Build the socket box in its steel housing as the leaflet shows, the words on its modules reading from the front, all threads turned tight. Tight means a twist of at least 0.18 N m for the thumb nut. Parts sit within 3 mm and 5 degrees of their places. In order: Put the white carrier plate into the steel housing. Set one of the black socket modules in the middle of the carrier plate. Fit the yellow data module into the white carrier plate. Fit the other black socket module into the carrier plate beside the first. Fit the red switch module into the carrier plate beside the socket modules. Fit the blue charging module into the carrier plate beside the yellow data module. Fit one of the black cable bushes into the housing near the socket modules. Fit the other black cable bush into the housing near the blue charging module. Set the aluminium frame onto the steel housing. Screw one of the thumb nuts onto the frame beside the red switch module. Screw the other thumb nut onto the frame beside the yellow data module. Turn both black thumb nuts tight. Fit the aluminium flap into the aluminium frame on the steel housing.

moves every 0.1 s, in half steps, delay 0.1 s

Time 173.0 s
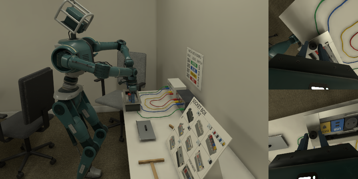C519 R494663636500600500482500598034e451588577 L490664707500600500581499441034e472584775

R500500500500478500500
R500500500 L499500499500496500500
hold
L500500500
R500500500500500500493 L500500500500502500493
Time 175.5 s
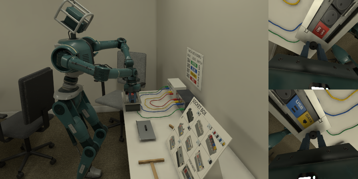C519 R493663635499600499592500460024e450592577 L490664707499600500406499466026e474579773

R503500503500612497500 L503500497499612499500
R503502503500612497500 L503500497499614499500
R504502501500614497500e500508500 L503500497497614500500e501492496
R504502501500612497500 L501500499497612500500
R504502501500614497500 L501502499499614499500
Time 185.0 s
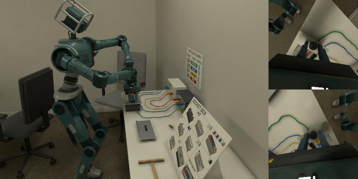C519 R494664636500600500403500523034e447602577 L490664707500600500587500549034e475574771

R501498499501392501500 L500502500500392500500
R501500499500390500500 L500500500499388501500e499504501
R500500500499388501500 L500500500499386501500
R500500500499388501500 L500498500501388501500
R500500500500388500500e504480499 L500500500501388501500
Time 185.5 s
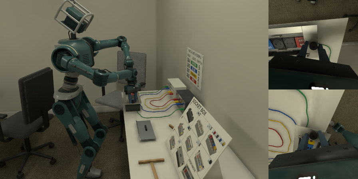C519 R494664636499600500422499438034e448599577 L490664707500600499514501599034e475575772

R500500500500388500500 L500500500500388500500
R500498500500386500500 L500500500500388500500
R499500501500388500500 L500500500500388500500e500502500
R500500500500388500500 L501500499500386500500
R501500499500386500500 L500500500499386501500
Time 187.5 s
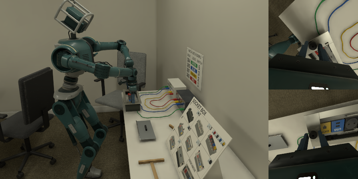C519 R494664636500600500471500596034e451588577 L490664707500600500586500449034e472585775

R500500500500476500500 L500500500500476500500
hold
hold
R500500500500500500493 L500500500500500500493
hold
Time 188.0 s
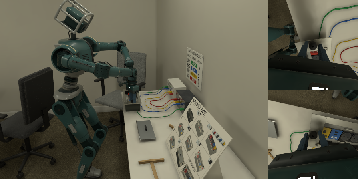C519 R494663636500600500453500588034e451588577 L490664707500600500595500468034e472586775

L500500500500502500493
R500500500500502500493 L501500499500502500493
hold
R500500500500500500493 L503500500500500500493
R500500500500506500500 L503500500500506500500
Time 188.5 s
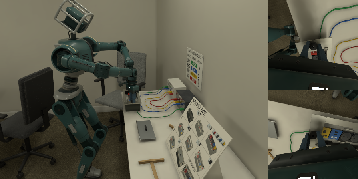C519 R494663636500600500454500589024e451588577 L490664707500600500594500467026e472586775

R500500500500546500493 L501500499499544499500e503488497
R500502500500586500500e501498501 L501500499499586499500
R500502500500606500500 L501500499500606497500
R500502500500608500500 L501500499500610497500
R500502500500610500500 L501500499499610499500
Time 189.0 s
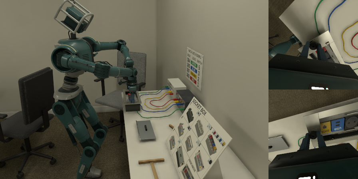C519 R494663636500600500505500600024e451588577 L490664707500600500565500424026e473583774

R499502501500610497500 L501500499499610499500
R500502503500608497500 L501500499499608499500e503486497
R500502503501610499500 L501500499499610499500
R500502503501608499500 L501500499499610499500
R500502503501610499500 L500500497499610499500
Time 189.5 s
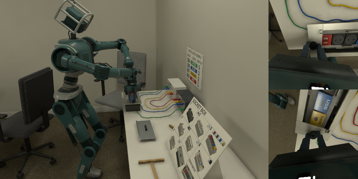C519 R494663635500600499588500547024e450590577 L490664707500600501469500405026e473581774

R501502504501608499500 L500500497499610499500e503488497
R501502504500610497500 L500500497500612500500
R501502504500610497500e500506503 L500500497500610500500
R501502504501610496500 L500500497497610500500
R503502503501608496500 L500500497497610500500
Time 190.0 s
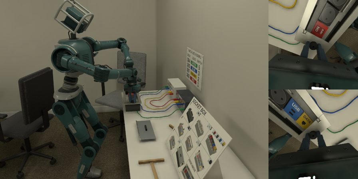C519 R493664635499600499586500448024e450593577 L490664707500600501403500477026e474579773

R503502503500608497500 L499500499500610500500
R503502503500608497500 L499500499500610500500e501488496
R503502503500610497500 L499500499500610500500
R504502501500610497500 L499500499500608500500
R504502501500610497500 L500500500500610500500
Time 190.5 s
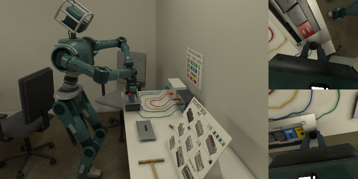C519 R493664636499600499490499400024e449597577 L490664707501600500437500578026e474577772

R504502501500610497500e500506500 L501502501500610500500e503490497
R504502501500610497500 L503502500500610500492
R504502501500608497500 L503502500500610500500
R504502501499602499500 L501502501500604500500
R503502500499566499500 L500502500500568500493e501492499
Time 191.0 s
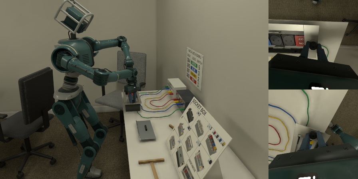C519 R493664636499600500410499456024e448599577 L490664707500600500532500595027e475575771

L501500501500526500500
L501500501500506500493
R503502500499500499500
hold
hold
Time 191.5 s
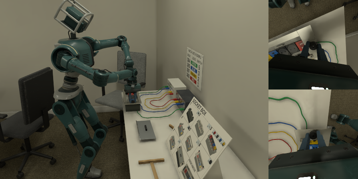C519 R493664636499600500403499475024e448600577 L490664707500600500551500586026e475574771

hold
R503502500499526499500 L501500501500526500500
R503502500499550499500 L501500501500550500500
R503502500500538497500 L501500501500538500500
hold
R503502500499502499500
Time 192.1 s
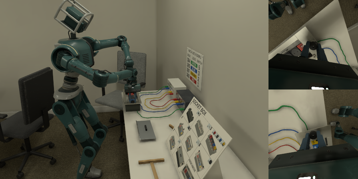C519 R493664636499600500400499499024e448601577 L490664707500600499570501572025e475574771

L501500501500502500492
hold
R503502500500504500500
R503502500499526499500
R503502500500546497500
R503502500501536499500
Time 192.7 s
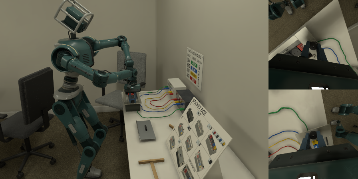C519 R493664636499600499401499513024e447601577 L490664707500600499570501572024e475574771

hold
hold
R503502500500500500510
hold
hold
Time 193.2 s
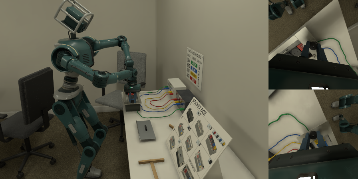C519 R494664636499600499403499524029e447602577 L490664707500600499570501571024e475574771

hold
R500500500500492500500
R500498500500456500500
R500498500500418500500
R499500501500398500500
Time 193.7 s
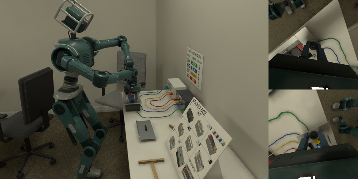C519 R494664636499600500401499511034e447601577 L490664707500600499570501571024e475574771

R500500500500404500500
R500500500500440500500
hold
hold
hold
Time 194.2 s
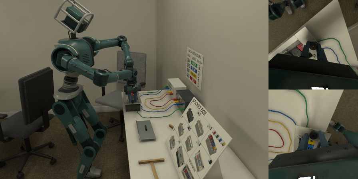C519 R494664636500600500414499448034e448599577 L490664707500600499570501571024e475574771

R500498500500500500493
hold
hold
R500500500500500500493
hold
R501500501500500500493
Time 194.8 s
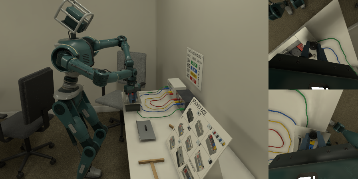C519 R493664636500600499415499448025e448599577 L490664707500600499570501571024e475574771

R501500501500516500500
R503500500500542500493
R503500500500546500500
R503500500500524500500
hold
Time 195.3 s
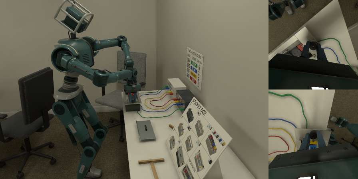C519 R493664636499600500405499470024e448600577 L490664707500600499570501571024e475574771

hold
R503500500501528499500
R503500500501552499500
R503500500500538500500
R503500500499514499500
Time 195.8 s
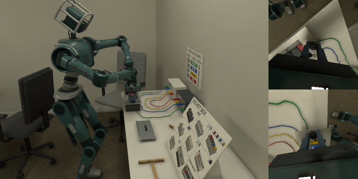C519 R493664636499600500400499493024e447601577 L490664707500600499570501571024e475574771

hold
hold
R503500500500502500514 L501500501501500499514
hold
hold
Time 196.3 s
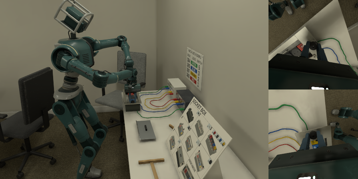C519 R494663636499600500400499496029e447601577 L490664707500600500570500571033e475574771

hold
hold
hold
hold
R500470494500500500492e503480492 L501470504500498500500
R503444483e500466483 L506438509500494500500e484466521
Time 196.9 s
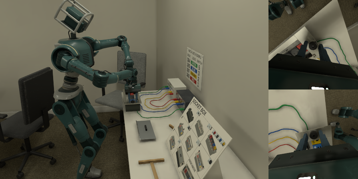C519 R494661635499600500400499496037e448600577 L490662707500600500570500572038e474573772

R510452453 L513420521500486500500e477460528
R519476422 L518414533500478500500e470462535
R523492404500500500500 L521414535500474500500e466466539
R523496401 L522412537500474500500e467470532
R522500403 L521412538501474501500e469472528
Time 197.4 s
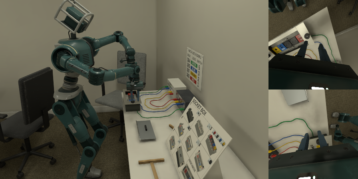C519 R499654615499600500400499496030e441594567 L495639715501600500555500584038e466563781

R523500401 L522412537501474501500e469474528
R523500401 L522412537500474500500e472476522
R523500401499498499500 L522412537500474500500e473476518
R523500404 L520414537501474501500e477478514
R523498404 L521416535501476501500e482480510
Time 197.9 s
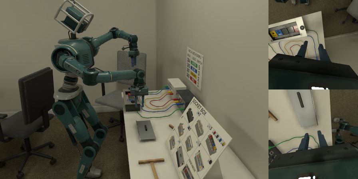C519 R504654591500600500400500495030e436593562 L500617724500600499534500594038e460558786

R523498404 L518426530500480500500e486482506
R522500403 L514444523500484500500e490484501
R523500401 L508468514500490500500
R523498404
R519500420
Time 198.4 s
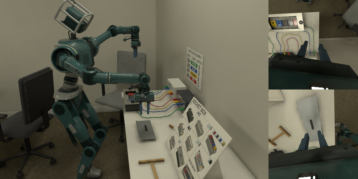C519 R511654564500600500400500495030e436591561 L504602731500600499520501598038e456554788

R515500435
R510500465
hold
hold
hold
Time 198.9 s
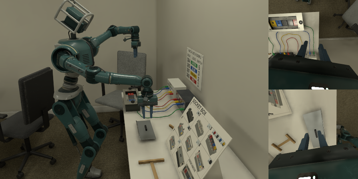C519 R514654553500600500400500495030e440591564 L504602731500600499520501598038e456554788

hold
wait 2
R497526520
R494554542
R491570554
R493570552
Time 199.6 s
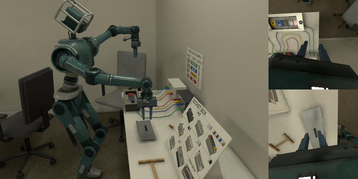C519 R513662559500600500400500495030e439595564 L504602731500600499520501598038e456554788

R494564537
R497554517
R499548504
R500544500
R500528500
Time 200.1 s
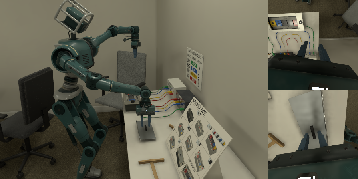C519 R512677566500600500400500495030e440602568 L504602731500600499520501598038e456554788

hold
R499504501499498501500
R499504501499498501493 L501500499
R500504500500500500500
hold
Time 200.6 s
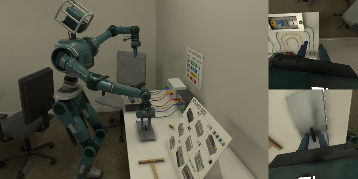C519 R512679565500600499400500494028e440602569 L504602731500600499520501598038e456554788

R500504500500500500493
hold
R500504500500500500493
hold
R500504500500500500496
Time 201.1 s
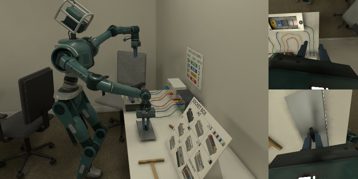C519 R512679565500600499400500495010e440602569 L504602731500600499520501598038e456554788

hold
hold
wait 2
R500468500
R499430504
R494402514
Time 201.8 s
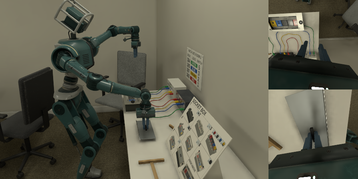C519 R512677566500600499400499494010e439601568 L504602731500600499520501598038e456554788

R487400530500496500500
R479422547501472501500
R474446562501446501500
R467472575501434501500
R463486587499428501500
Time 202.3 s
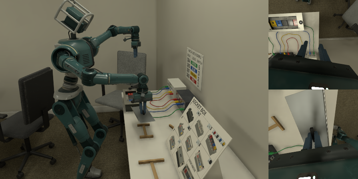C519 R507654577500600499405500468010e433592559 L504602731500600499520501598038e456554788

R458496597499428501500
R457498602501426501500
R457500599501428501500
R457500599501428501500e513500510
R456500600501428501500e524496519
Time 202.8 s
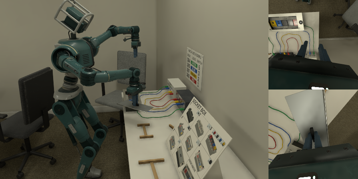C519 R495653603501600499448499415010e434592560 L504602731500600499520501598038e456553788

R457498602501428501500
R457500602500428500500
R457500599500430500500
R456500597500430503500
R456500600500428503500
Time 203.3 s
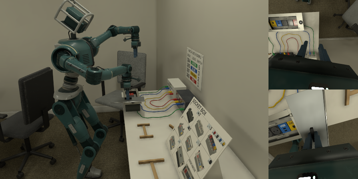C519 R484654628501600499507499400010e441593566 L504602731500600499520501598038e456554788

R457500602500428500500
R457500599500428500500
R456498600501428501500
R457500599501430501500
R456500600500428500500
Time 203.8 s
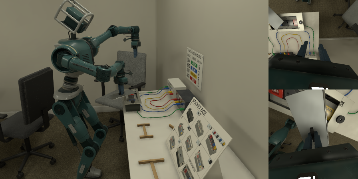C519 R472654655500600499569500427010e453594583 L504602731500600499520501598038e456554788

R457498599500428500500
R457498599500428500500
R457500596500430500500
R466508579500444500500
R476514558501460501500
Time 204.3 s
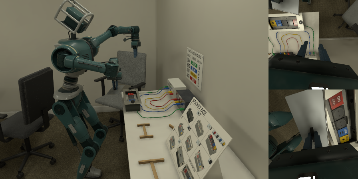C519 R459654684500600499600500493010e462595611 L504602731500600499520501598038e456554788

R487510530501478501500
R497502508
hold
R500498500500500500500
hold
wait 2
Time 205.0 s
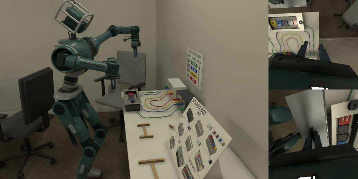C519 R456656690500600499600500507010e463595615 L504602731500600499520501598038e456554788

hold
R530500482503500500500
R560502466
R575502457503502500500
R578500457
R579500455503500500500
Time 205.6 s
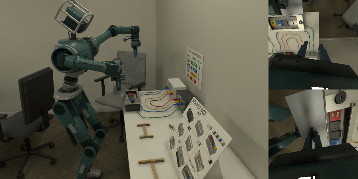C519 R471656682499600501600501506010e462594607 L504602731500600499520501598038e456554788

R577502455503500500500
R577502455
R571504461503500500500
R545516475
R517528489
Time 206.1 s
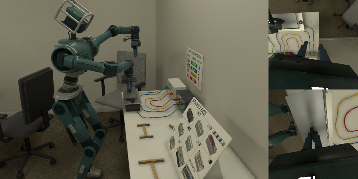C519 R490658671499600504600501507010e460594601 L504602731500600499520501598038e456554788

R504528496
R501518499
R500510497
R499506496
R500506494499500501500
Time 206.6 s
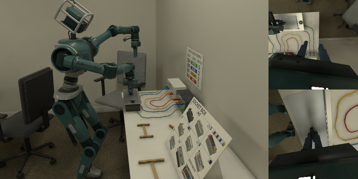C519 R490663670499600504600501506010e460596600 L504602731500600499520501598038e456554788

R501506496496500499500
R501510499493500499500
R503512500
hold
R503510500499500499500
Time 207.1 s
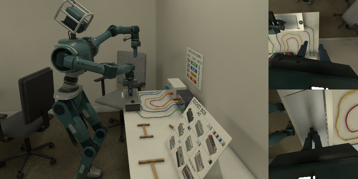C519 R490664670499600501600501506010e460596602 L503602731500600499520501598038e456553788

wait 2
R503494500
R501478501
R496464504
R486464511
R462478524
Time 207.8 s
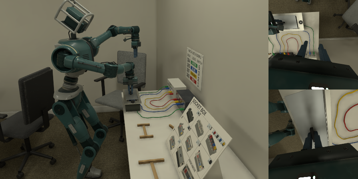C519 R490660671500600501600500506010e461594602 L504602731500600499520501598038e456554788

R439490538
R425496546
R421496548
R419496549
R421496548
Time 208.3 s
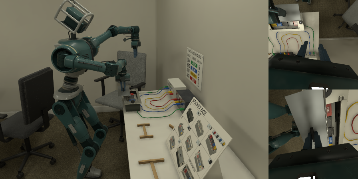C519 R472656681500600500600500506010e462594608 L504602731500600499520501598038e456554788

R430498541
R446498531
R472498517
R491498506
hold
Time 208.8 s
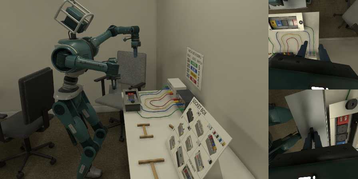C519 R458656690500600500600500506010e462595614 L504602731500600499520501598038e456554788

hold
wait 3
R528500483
R558500468501500501500
R572500459
R575500457503500500500
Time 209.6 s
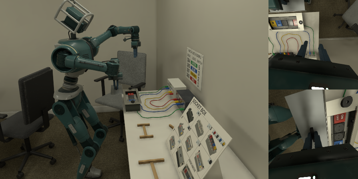C519 R466656685499600501600501506010e462594609 L504602731500600499520501598038e456554788

R577500458
R577502455501500499500
R575502457501502499500
R567504462
R544516476501500499500
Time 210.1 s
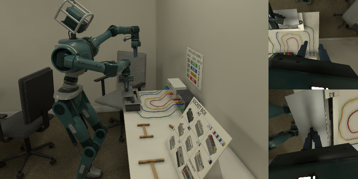C519 R484657675499600503600501506010e461593602 L504602731500600499520501598038e456554788

R518528490
R504528496
R500518497
R500508497
R500504497
